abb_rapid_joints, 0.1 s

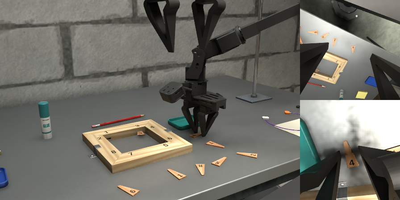R joints 35 41 75 0 64 -52, 479 -177 12, 0 0 -100, -100 6 0, 28. L joints 60 28 46 2 109 63, 288 57 275, -5 3 -100, -4 100 4, 66. Camera -74 403 333, 76 -58 -28, -61 -79 -2
T_ROB_R: MoveAbsJ [35.1,41.1,74.8,-0.2,64.3,-51.6], vmax, fine, tool0;
T_ROB_R: g_MoveTo 28.3;
T_ROB_L: MoveAbsJ [60.4,28.3,45.8,1.7,109.1,63.1], vmax, fine, tool0;
T_ROB_L: g_MoveTo 66.0;

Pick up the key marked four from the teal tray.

T_ROB_R: MoveAbsJ [35.1,41.1,74.8,-0.3,64.2,-51.6], vmax, fine, tool0;
T_ROB_R: g_MoveTo 6.3;
